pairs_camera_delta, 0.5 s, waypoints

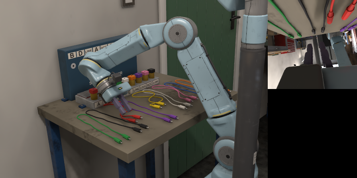R -35 72 1077, 56 79 -22, 67 -28 69, 18. Camera 504, -5 -94 -34

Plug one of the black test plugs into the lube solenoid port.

position x=+35 y=+58 z=-10 rotation rx=+0.4 ry=+0.4 rz=+0.4
